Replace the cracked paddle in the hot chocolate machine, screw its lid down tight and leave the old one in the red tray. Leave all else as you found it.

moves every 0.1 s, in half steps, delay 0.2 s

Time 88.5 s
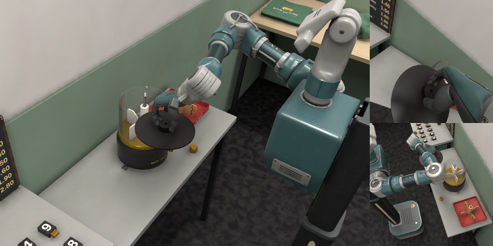C540 R498683475500600500420500560033t515522624i524570625m505571625r490542557l478542551e554632537

R456472599
R451486607
R451494607
R451502607
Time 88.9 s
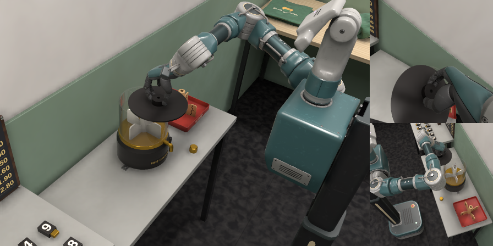C540 R490675495501600499420501560033t515522624i524570625m505571625r490542556l478542551e563631546

R456514595
R464526579
R475536550
R489538522
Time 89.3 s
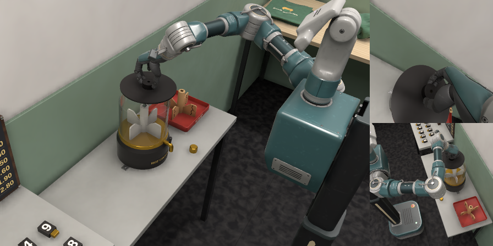C540 R482678516501600499420501560033t515522624i524570625m505571625r490542556l478542551e569635551

R499530503
R503514496501500502500
hold
hold
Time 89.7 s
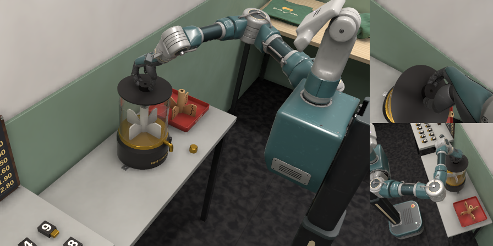C540 R480684519500600500420500560033t515522624i524570625m505571625r490542556l478542551e570638552

hold
hold
hold
R502498495
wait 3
R500500496
R500506496
R500510496
R503512496
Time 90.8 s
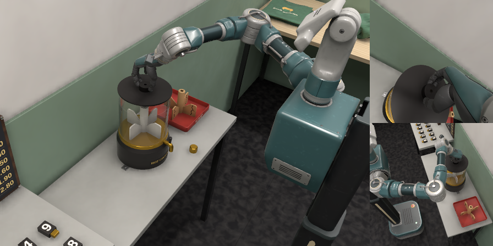C540 R480684519500600500420500560033t515522624i524570625m505571625r490542556l478542551e570639552

R503510496
R501510497
R501510497
R501510497
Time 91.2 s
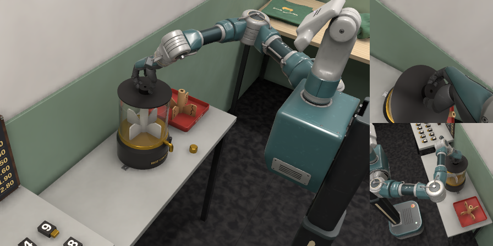C540 R480687519500600500420500560033t515522624i524570625m505571625r490542556l478542551e570640552

R501510497
R500508496
R500510496
R500510496
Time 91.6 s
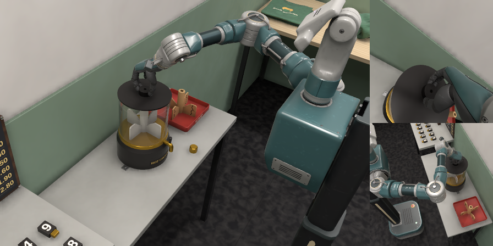C540 R480689519500600500420500560033t515522624i524570625m505571625r490542556l478542551e570641552

R501510497
R501510497
R501510497
R501510497
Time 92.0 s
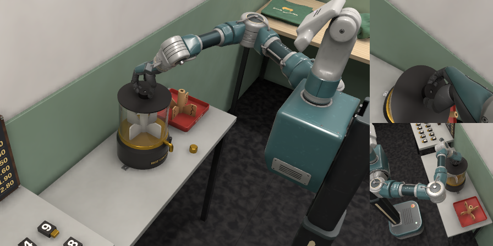C540 R480692519500600500420500560033t515522624i524569625m505571625r490542556l478542551e569642552

R503510496
R503510496
R501510497
R501510497
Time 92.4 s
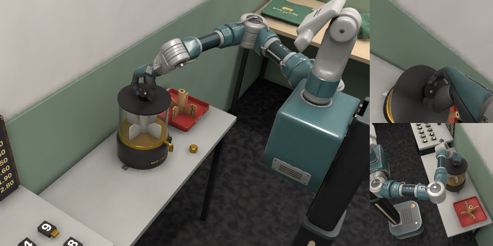C540 R480694519500600500420500560033t515522624i524570625m505571625r490542556l478542551e569643552

R501510497
hold
R501498497
hold
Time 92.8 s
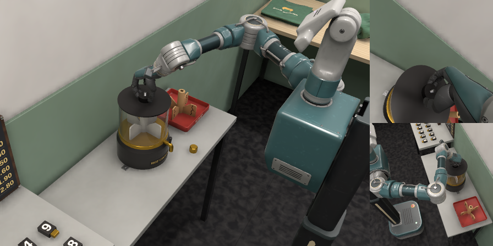C540 R480695519500600500420500560033t515522624i524570625m505571625r490542556l478542551e569644552

hold
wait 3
R503498496500498500500t501524493i499489497m501488496
R503500496500496500500t500511498i499495499m500494499
R501498497500494500500t500499500i500501500m499500500
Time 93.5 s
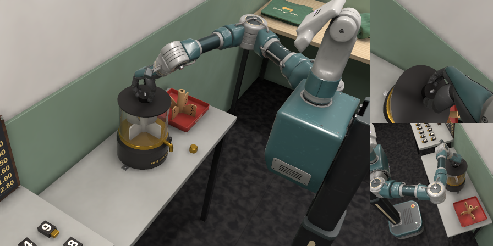C540 R480695519500600500420500560033t515522624i524570625m505571625r490542556l478542551e569644552

R500492496m499501500
R501468497t500499500i500502500m500502500
R503444496t500499500i500502500m500502500
R511432499500498500500t500497500i500504500m500504500
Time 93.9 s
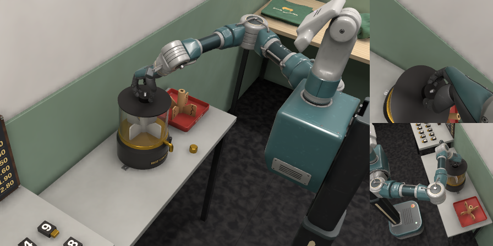C540 R480695519500600500418500557037t515520624i524571625m505573625r490542556l478542551e570643553

R525442500500496500500t500495500i500506500m501505500r500500503l500499501
R554462507500492500500r500499504l501498505
R585482513500488500500r500498507l500499504
R606500515500484500500l500499503
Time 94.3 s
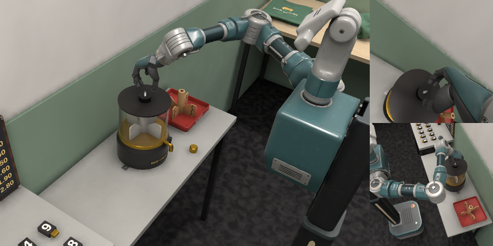C540 R483683519500600500417500556045t515516624i524576625m506577625r490542557l478541552e575638555

R612514514500482500500i500501500r499500504l500500502
R609530511500482500500r500500502
R600544512499480498500r500500502l500500502
R587562509499478498500r500500502
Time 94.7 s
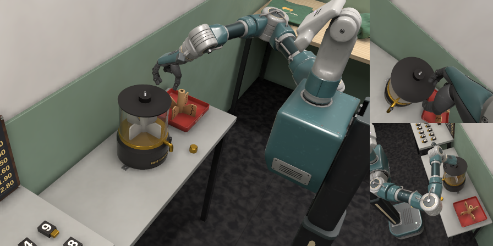C540 R504683522499600500411499546048t515515624i524578625m506579625r490541564l478540556e596641563

R573580508499478498500l500500502
R559594504500478500500r500500501
R548602504500478500500l501500501
R537608500500478500500e552536499
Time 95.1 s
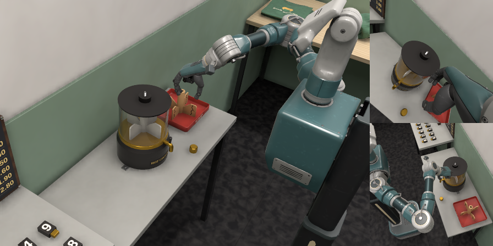C540 R521697524500600500406500533049t515515624i524579625m506579625r490541566l478540558e614649566

R528610501500478500500l501499501
R521612500500480500500
R516612500500482500500
R511612499500484500500
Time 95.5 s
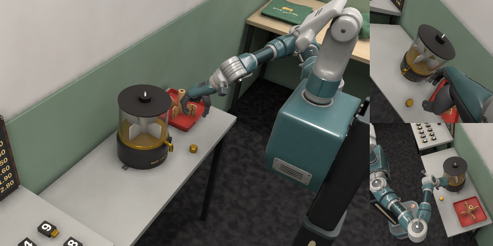C540 R528719525500600500402500518049t515515624i524579625m506579625r490540566l479539559e622657565

R508610498500486500500
R505594497500490500500
R504568498500494500500
R502536499501496502500
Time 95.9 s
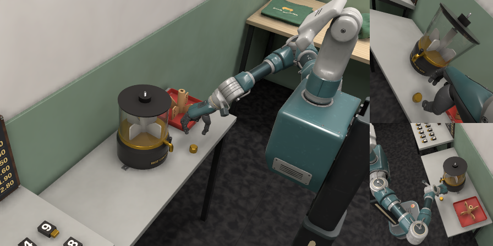C540 R530742525501600500400501507049t515515624i524579625m506579625r490540566l479539560e621665564

hold
hold
hold
hold
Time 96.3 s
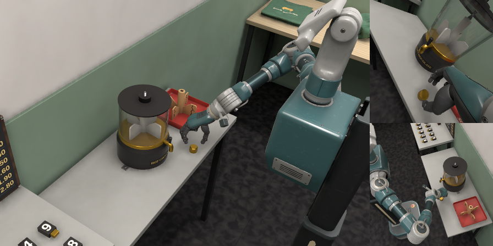C540 R530749525500600500400500504049t515515624i524579625m506579625r490540566l479539560e621667564

hold
R499498498
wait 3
R502526499t500505500i500495500m500495500
R505550502i500498500m500498500r500500499l500500499
R505558502t500502500m500498500r500499500l500501500
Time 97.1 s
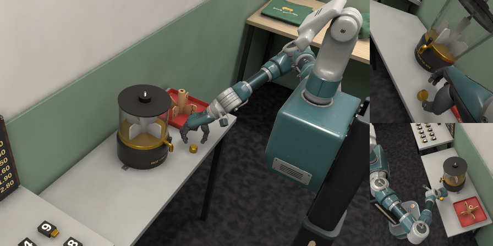C540 R530749526500600500400500504048t515515624i524578625m506578625r490540566l479539560e620668564

R503544501t500504500i500495500m500495500r499500500e492514498
R501524497t500504500i500495500r500500501
R501508497i500495500m500495500
Rt500504500i500495500m500495500l500499500
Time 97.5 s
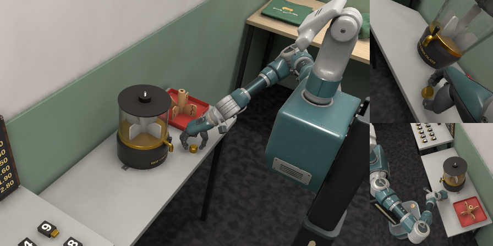C540 R531759526500600500400500504039t515520624i524574625m506573625r490540566l479540560e618672563

Rt500504500i500495500m500495500
Rt500504500i500495500m500495500r500500499
Rt500504500i500495500m500495500
Rt500499500i500495500m500500499
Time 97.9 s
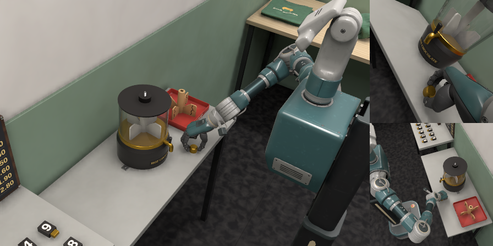C540 R531759526500600500400500504028t515524624i524567625m506567626r490540567l479539560e618672563

Rt500504499i500498500m500497499
Rt501513497i499496499m500494498r500500498l500501498
Rt501517496i499495498m500493498r500500497l501500497
Rr500500497l501501497
